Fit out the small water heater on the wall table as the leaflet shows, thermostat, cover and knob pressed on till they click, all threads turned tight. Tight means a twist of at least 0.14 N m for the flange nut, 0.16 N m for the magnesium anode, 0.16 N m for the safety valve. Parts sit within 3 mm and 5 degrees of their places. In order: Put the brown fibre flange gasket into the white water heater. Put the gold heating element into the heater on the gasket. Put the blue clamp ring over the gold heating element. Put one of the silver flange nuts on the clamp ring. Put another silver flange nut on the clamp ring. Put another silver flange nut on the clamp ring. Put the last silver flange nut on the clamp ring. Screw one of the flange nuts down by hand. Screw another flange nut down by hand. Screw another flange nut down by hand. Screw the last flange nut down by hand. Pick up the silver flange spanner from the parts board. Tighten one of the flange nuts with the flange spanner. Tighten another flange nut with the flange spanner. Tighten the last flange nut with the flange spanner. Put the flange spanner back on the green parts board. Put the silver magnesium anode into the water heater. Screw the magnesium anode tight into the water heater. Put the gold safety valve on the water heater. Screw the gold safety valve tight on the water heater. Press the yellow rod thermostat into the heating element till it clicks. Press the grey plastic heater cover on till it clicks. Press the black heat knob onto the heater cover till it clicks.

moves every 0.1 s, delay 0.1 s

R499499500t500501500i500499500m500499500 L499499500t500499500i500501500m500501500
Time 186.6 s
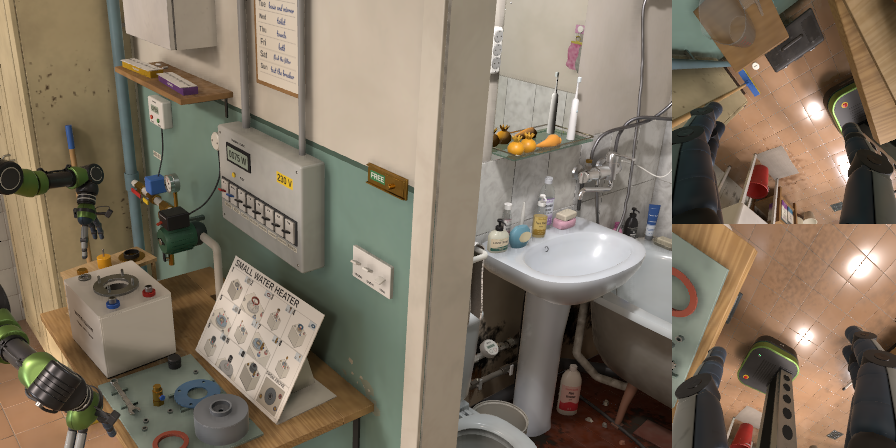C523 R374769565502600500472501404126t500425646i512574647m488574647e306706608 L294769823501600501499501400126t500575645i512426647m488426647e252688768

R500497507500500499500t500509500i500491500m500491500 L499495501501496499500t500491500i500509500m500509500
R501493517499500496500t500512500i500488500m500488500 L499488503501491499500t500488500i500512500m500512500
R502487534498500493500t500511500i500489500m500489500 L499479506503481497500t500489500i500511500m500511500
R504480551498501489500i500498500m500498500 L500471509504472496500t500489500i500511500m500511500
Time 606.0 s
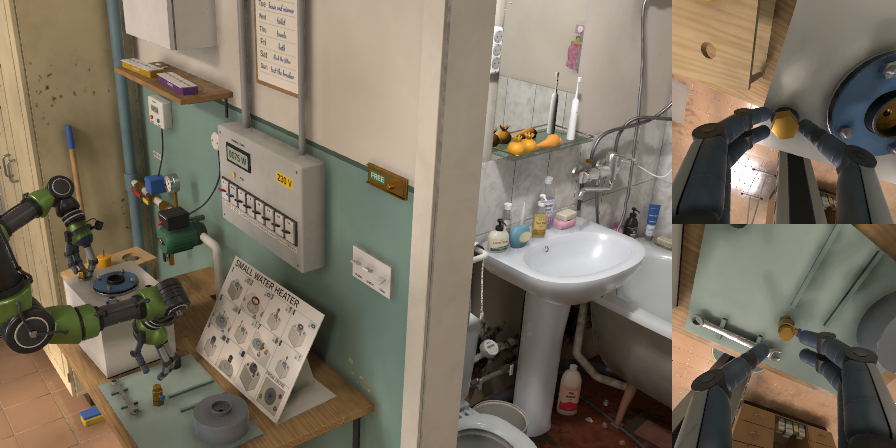C523 R387773647500600500594500465032t500475646i512524646m488524647e339702585 L321744726499600500586501448030t500525645i512478646m488477646e257701666

L500499499501434499500t500501500i500503501m500503501
L500499499501434499500
L500499499501437499500i500504500m500504500
L501499499501456499500t500498500i500501500m500501500
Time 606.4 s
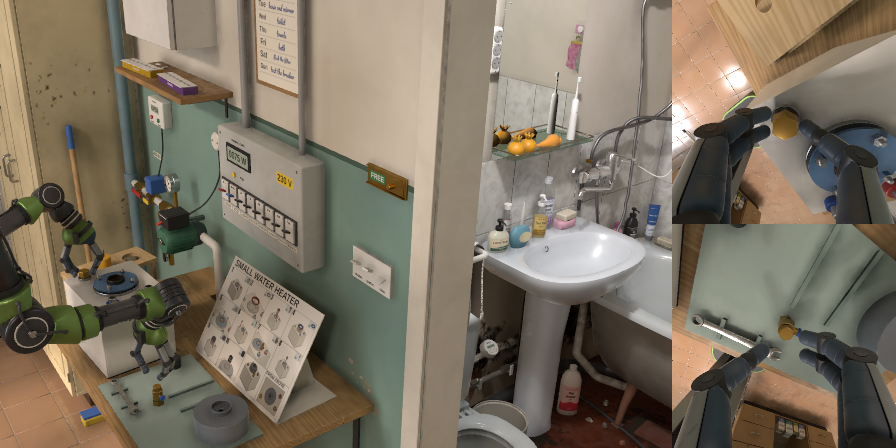C523 R387773646500600500594500465032t500475646i512524646m488524647e339702585 L321744726499600499598501519030t500526645i512479647m488479647e251703657

L501499499501480499500t500493499i500503499m500503499
L500499499501513499500t500495500i500502500m500502500
L499500499501540500500t500496500
L498500499500557500500t500498499m500502499
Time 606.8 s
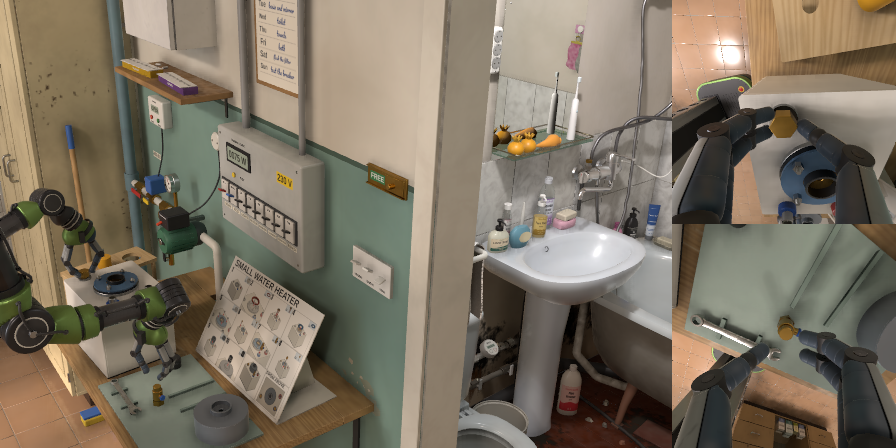C523 R387773646500600500594500465032t500475646i512524646m488524647e339702585 L321744726500600500587500550024t500522645i512482646m488481646e250704654

L499499500500565500500t500493497i500505498m500505498
L500499500500568499500t500488496i500509497m500508497
L500499501499569499500t500488496
L500498501499569499500i500509497m500508498
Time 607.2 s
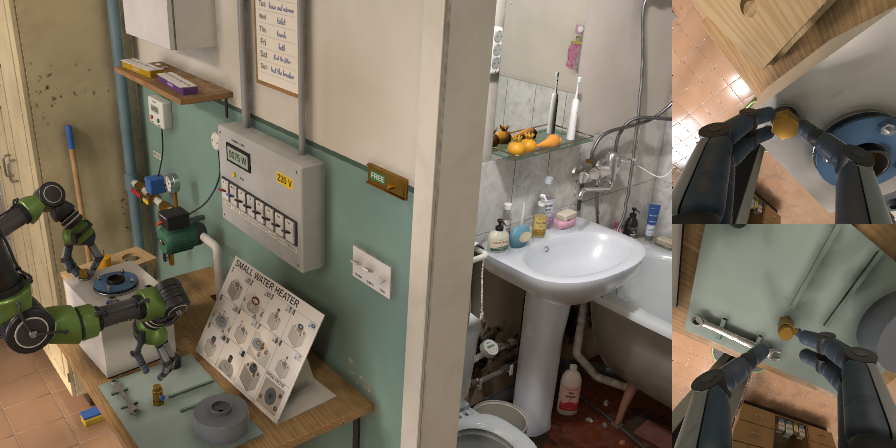C523 R387773647500600500594500465032t500475646i512524646m488524647e339702585 L321744726499600501599501486021t500521645i512483646m488483646e253703660

L500498500499565499500t500492498i500507498m500506499
L500498500499546499500t500497499i500502499m500502499
L500498500499524500500t500501500i500499500m500499500
L499498500499507500500t500502500i500498500m500498500
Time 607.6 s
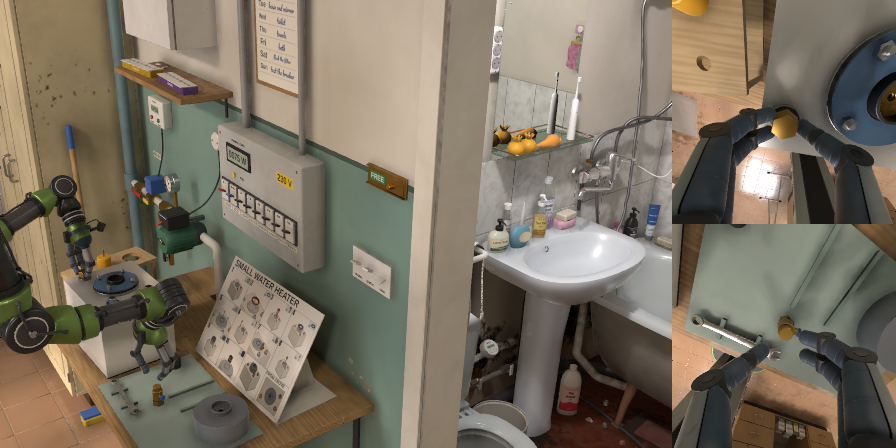C523 R387773647500600500594500465032t500475646i512524646m488524647e339702585 L321744726500600501567501426021t500521645i512483646m488483646e260700669

L499498500499499500500t500503500i500497500m500496500
L499499500500497500500i500497500
Lt500502500
Lt500501500i500496500m500497500
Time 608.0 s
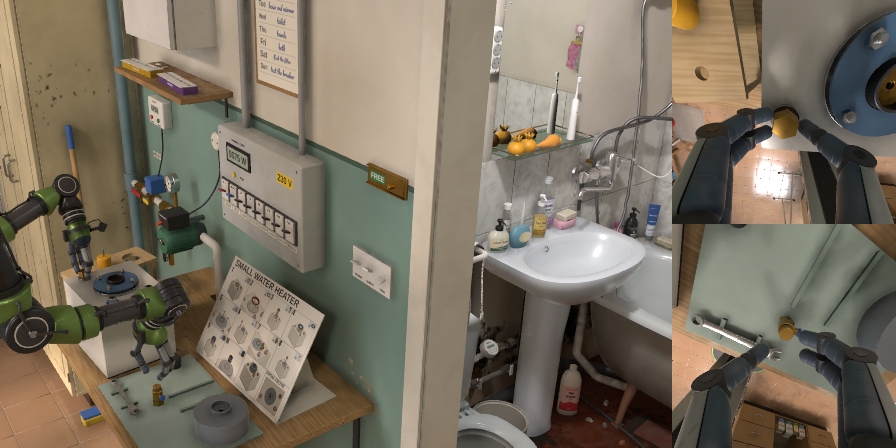C523 R387773647500600500594500465032t500475646i512524646m488524647e339702585 L321744726500600500563500422027t500524645i512480646m488480646e260700670

Lm500497500
Lm500497500
hold
Lt500501501m500498501
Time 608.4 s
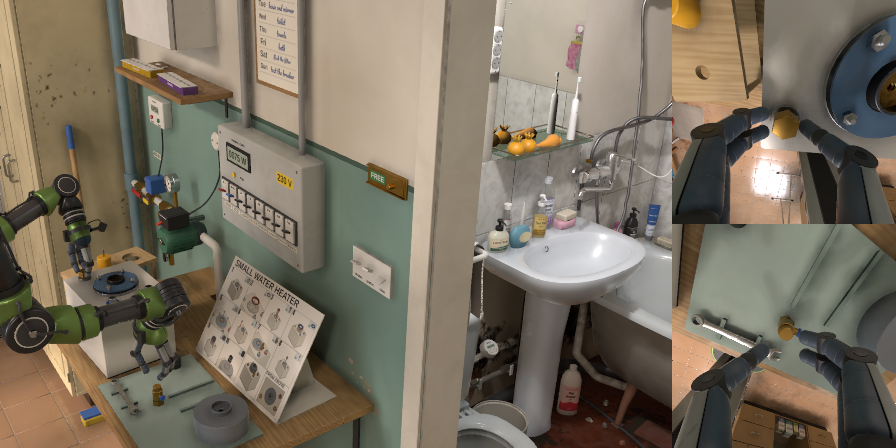C523 R387773647500600500594500465032t500475646i512524646m488524647e339702585 L321744726500600500564500423032t500525645i512476646m488476646e260700670

L499499499500497500500
L499499498500479500500i500499500
L500499498500460500500
L499499498500444500500
L499499498500437500500
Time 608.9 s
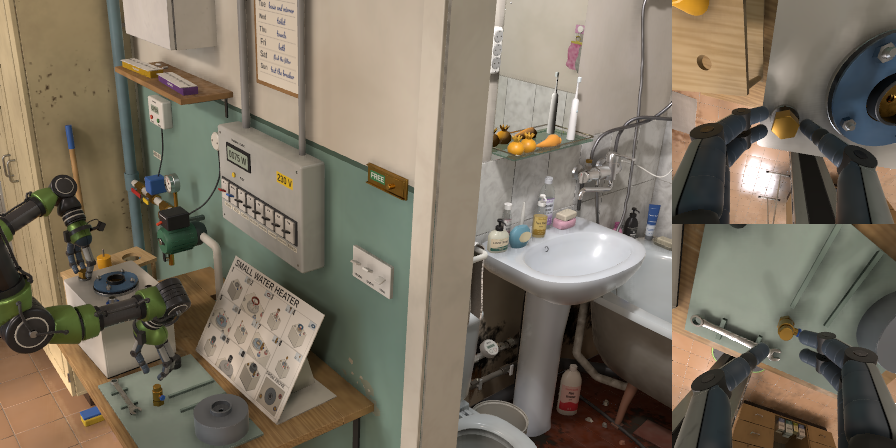C523 R387773647500600500594500465032t500475646i512524646m488524647e339702585 L321744726499600500576500435034t500526646i512475646m488475647e258701668

L499499498500434499500
L500499498501434499500t500495500i500503501m500505500
L500499499501434499500t500494500i500504501m500506500
L501499499501437499500t500494500i500505501
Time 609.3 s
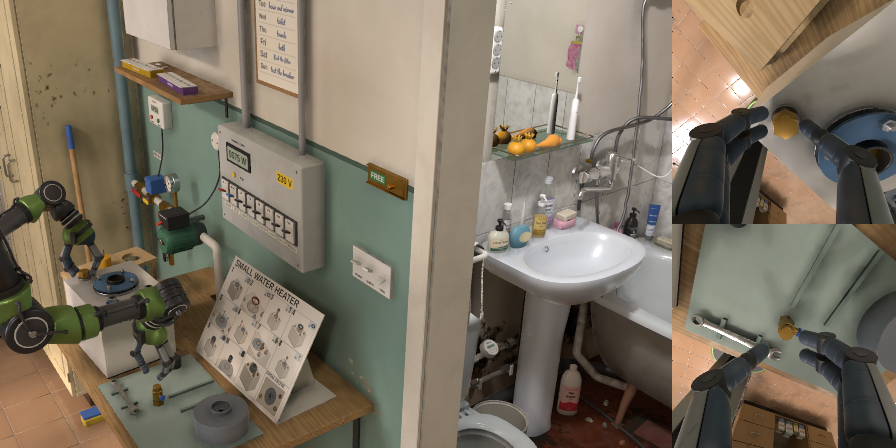C523 R387773646500600500594500465032t500475646i512524646m488524647e339702585 L321744726499600499600501501033t500525646i512475646m488475647e252703658

L501499499501456499500t500499500i500506500m500505500
L500499499501480499500t500496498i500502499m500502499
L499499500501513500500t500491497i500504498m500504498
L498499500501539500500t500489496i500505498m500506498
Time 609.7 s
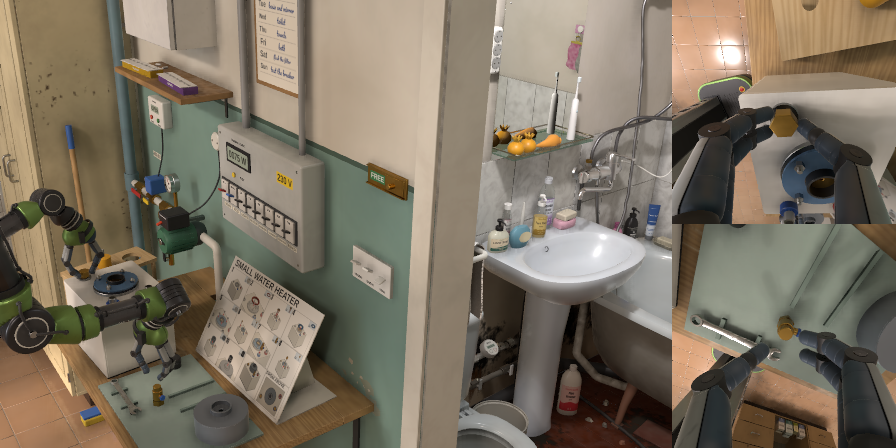C523 R388773646500600500594500465032t500475646i512524646m488524647e339702585 L322744726500600499585501552024t500522646i512481647m488481647e250704654

L498499500500557500500m500504498
L498499500500565499500t500489496i500505498m500504499
L498499500500569499500t500488496i500506498m500505499
L499499500499569499500m500505498
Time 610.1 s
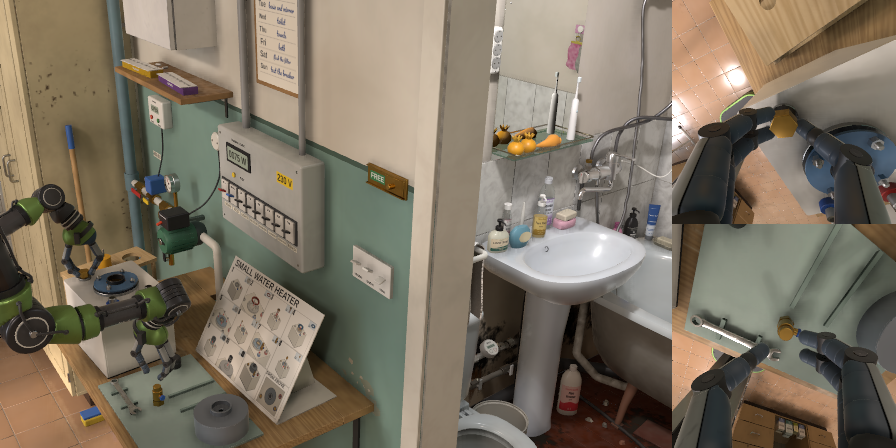C523 R388773647500600500594500465032t500475646i512524646m488524647e339702585 L321744726499600500600501506020t500520645i512482646m488484645e252703658

L499499500499570499500i500506498
L499499501499566499500t500491497i500505499m500504499
L499498501499547499500t500497499i500502500m500501500
L499498501499525499500t500501500i500499500m500499500
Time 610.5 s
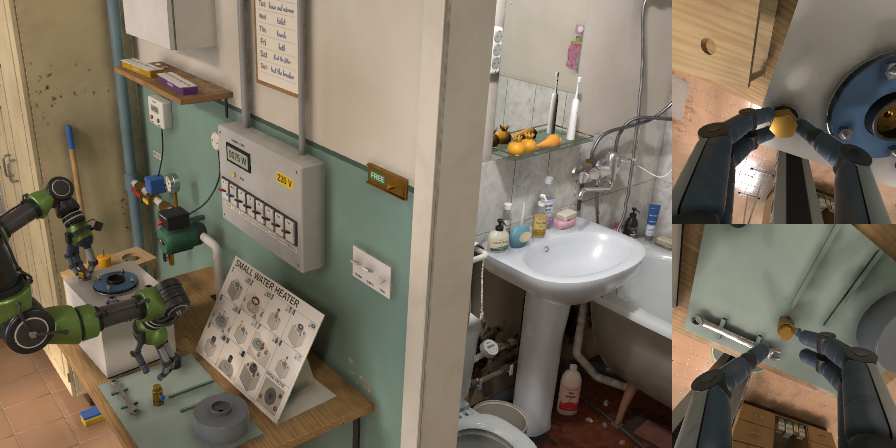C523 R387773646500600500594500465032t500475646i512524646m488524647e339702585 L321744726499600501577501436020t500520645i512482646m488484645e258701667

L499498500499508499500t500502500i500498500m500498500
L499499500499496499500t500503500i500496500m500496500
L499499500499478500500t500503500i500496500m500496500
L499499499500458500500t500503500
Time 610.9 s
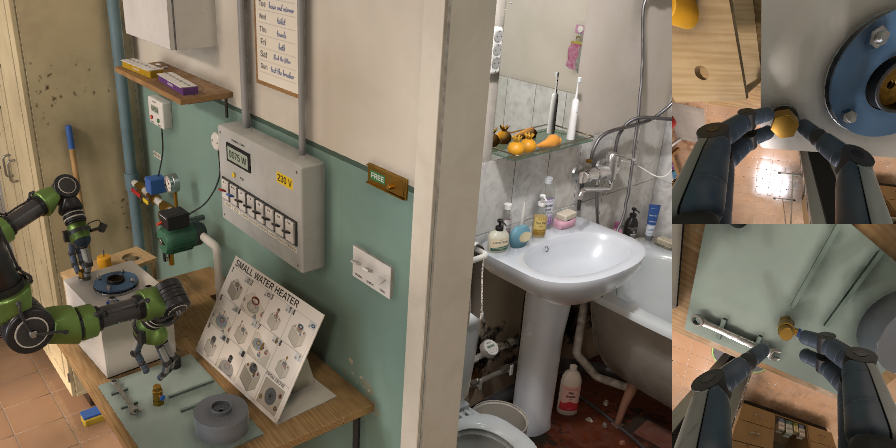C523 R387773647500600500594500465032t500475646i512524646m488524647e339702585 L321744726500600500563500422025t500523645i512480646m488482646e260700670

L499499499500443500500i500498500m500498500
L499499498500437500500
L499499498500435499500i500499500m500498500
L500499498501434499500t500496500i500503500m500502501
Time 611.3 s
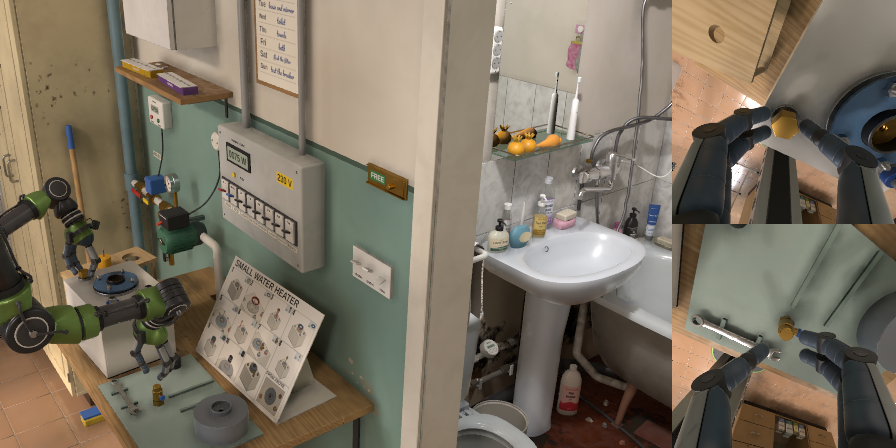C523 R387773647500600500594500465032t500475646i512524646m488524647e339702585 L321744726499600499594501465031t500526645i512477646m488479646e255702663

L500499498501433499500t500495500i500504500
L501499499501437499500t500495500m500503501
L501499499502456499500t500499500i500499500m500499500
L500499500501480499500t500496498i500501499m500502499
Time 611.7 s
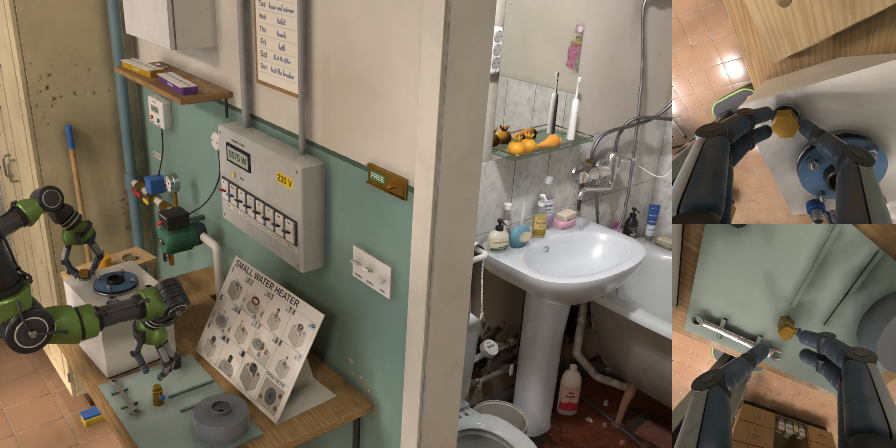C523 R387773646500600500594500465032t500475646i512524646m488524647e339702585 L321744726499600499593501536026t500524646i512480646m488480647e250703655

L499499500501513500500t500492497i500504499m500505498
L498500500500540500500t500487495i500508497m500509497
L498499499500557500500i500507498
L498499500500565499500t500488496i500507498
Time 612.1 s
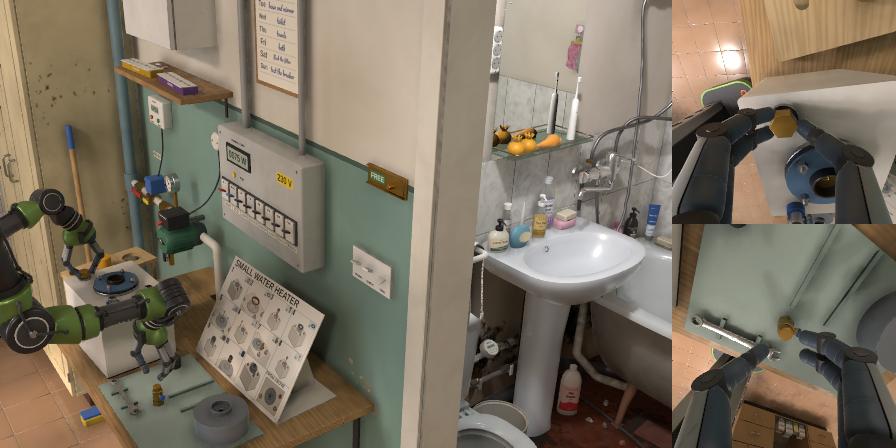C523 R387773647500600500594500465032t500475646i512524646m488524647e339702585 L321744726499600500592501539021t500521645i512482645m488483645e250703655

L498499500500568499500
L499499500499570499500
L499499500499570499500
L499499500499566499500t500491498i500505499m500504499
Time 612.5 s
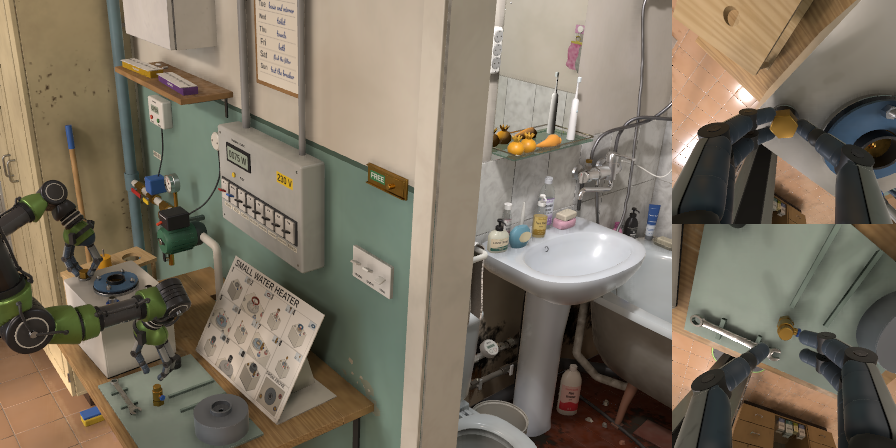C523 R388773646500600500594500465032t500475646i512524646m488524647e339702585 L321744726499600501595502469020t500521644i512483645m488484645e255702662

L499498500499547499500t500497500i500502500m500501500
L499498500499525499500t500501500i500499500m500499500
L499499500499508499500t500502500i500498500m500498500
L499499500499500500500t500503500i500497500m500497500
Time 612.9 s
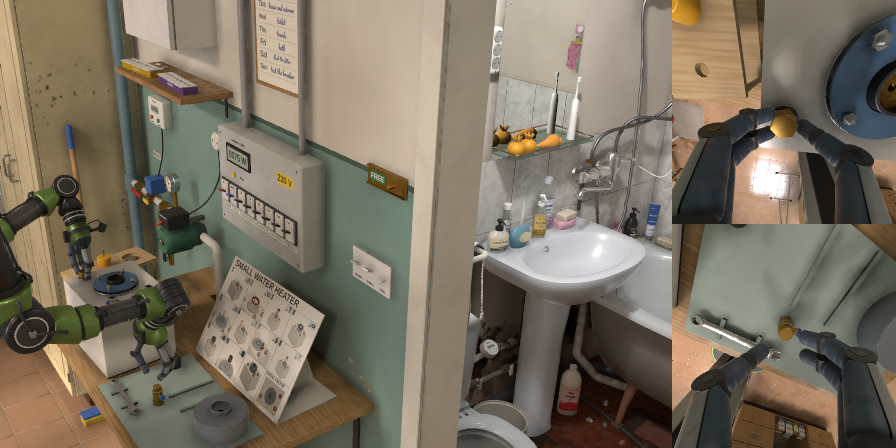C523 R387773647500600500594500465032t500475646i512524646m488524647e339702585 L321744726500600501563501423022t500522645i512482646m488484645e260700670

L499499500499498500500
Lm500498500
hold
hold
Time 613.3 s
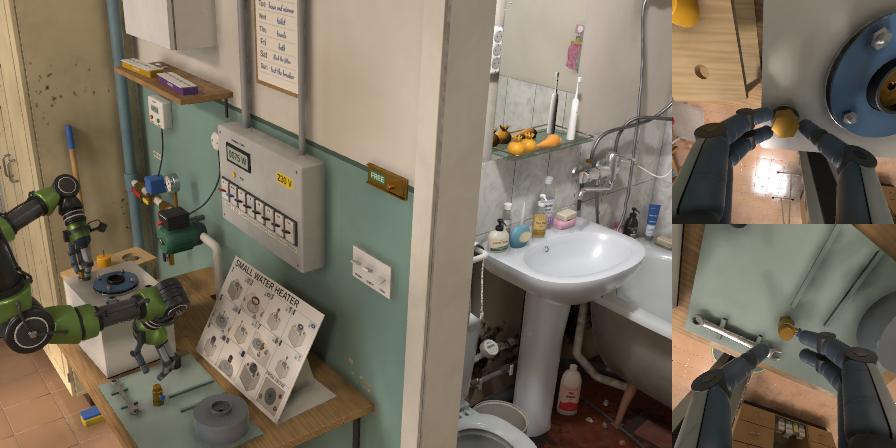C523 R387773647500600500594500465032t500475646i512524646m488524647e339702585 L321744726500600500564500423027t500525645i512480646m488481645e260700670

L499499499500480500500
L499500498501459500500
L499500498501442500500
L499499498501436499500t500500499
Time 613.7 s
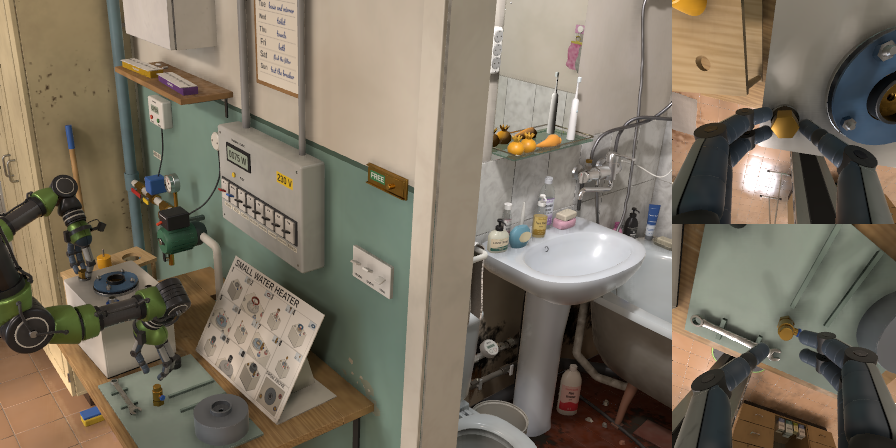C523 R387773647500600500594500465032t500475646i512524646m488524647e339702585 L321744726499600500576500435028t500525645i512479646m488480645e259701668

L500498498500434499500
L500499499501434499500t500497500i500502501m500501501
L500499499501434499500t500497501i500503501m500502501
L500499499501437499500
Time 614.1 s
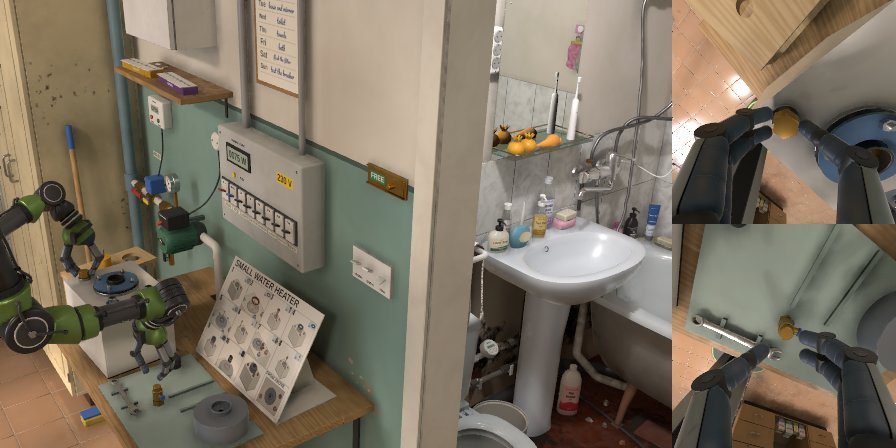C523 R387773646500600500594500465032t500475646i512524646m488524647e339702585 L321744726499600499600501501027t500524644i512479646m488480645e252703658

L501499499501456499500t500501500i500500499m500499500
L500499499501480499500t500496498i500502498m500502499
L499499500501513499500t500491497i500505498m500505498
L498500500501539500500t500492498m500505499
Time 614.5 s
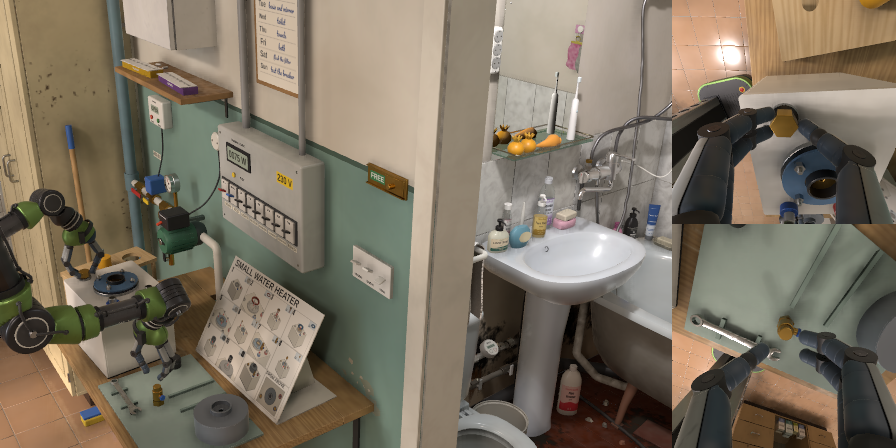C523 R387773646500600500594500465032t500475646i512524646m488524647e339702585 L321744726500600499585501552025t500524645i512482646m488481646e250704654

L499500500500557500500t500492498i500505499m500504499
L499499500500565499500t500491498i500505499m500504499
L499499500500568499500t500490497i500506499m500504499
L499499500500569499500t500489496i500507498m500505498
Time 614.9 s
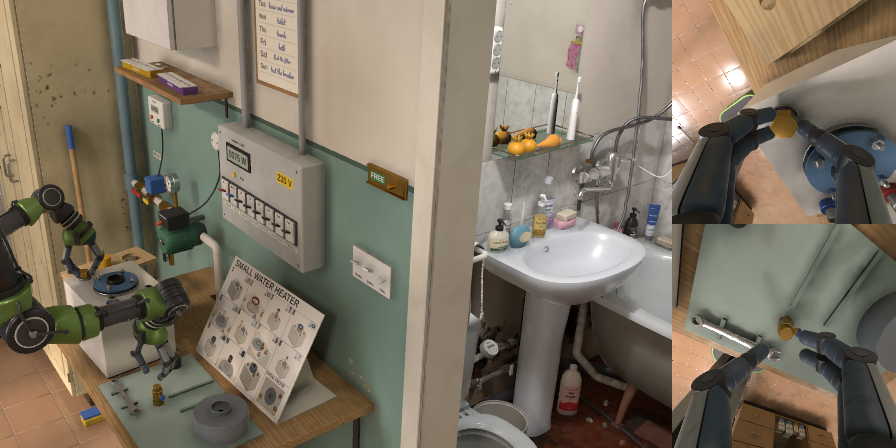C523 R387773646500600500594500465032t500475646i512524646m488524647e339702585 L321744726499600500600501506021t500522645i512483645m488484645e252703657

L499499500499570499500
L499499500499566499500t500491497i500506498
L499499500498547499500t500497500i500502500m500502500
L499499500499525499500t500501500i500499500m500499500
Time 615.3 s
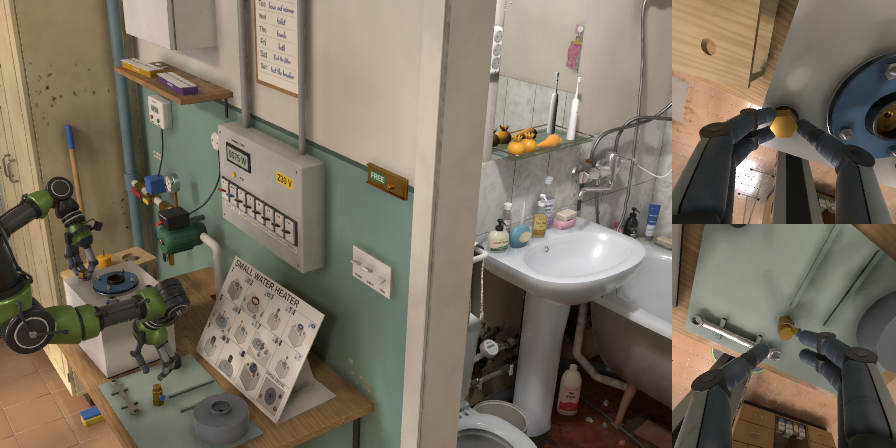C523 R387773646500600500594500465032t500475646i512524646m488524647e339702585 L321744726499600501577501436020t500521644i512483646m488484645e258701667

L499499500499508500500t500502500i500498500m500497500
L500499500499496500500t500503500i500496500m500496500
L500499499500477500500t500503500
L499499499500458500500
